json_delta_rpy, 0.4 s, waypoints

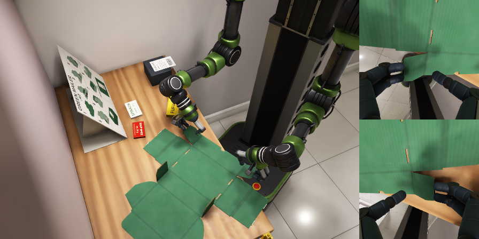R 429 -137 50, 0 18 -98, 1 -98 -18, 49, tips 0 -32 129, 12 34 130, -12 34 130. L 428 149 50, 0 -18 -98, 2 -98 18, 50, tips 0 32 129, 12 -35 131, -12 -35 131. Base. Camera 1060 364 1158, -46 -41 -79, -66 75 -1

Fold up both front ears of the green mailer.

{"right": {"position": {"x": -1.1, "y": 36.0, "z": 20.6}, "rotation": {"roll": 0.5, "pitch": 0.1, "yaw": 0.1}, "grip": 0.33, "thumb": {"thumb_x": 0.0, "thumb_y": 0.0, "thumb_z": -0.1}, "index": {"index_x": 0.0, "index_y": -7.5, "index_z": -0.4}, "middle": {"middle_x": 0.0, "middle_y": -7.5, "middle_z": -0.4}}, "left": {"position": {"x": -0.5, "y": -36.0, "z": 20.8}, "rotation": {"roll": -0.5, "pitch": 0.2, "yaw": -0.1}, "grip": 0.33, "thumb": {"thumb_x": 0.0, "thumb_y": 0.0, "thumb_z": -0.1}, "index": {"index_x": 0.0, "index_y": 9.0, "index_z": -2.0}, "middle": {"middle_x": 0.0, "middle_y": 9.0, "middle_z": -2.0}}, "base": {"forward": -0.1, "left": 0.0, "turn_left": 0.0}}
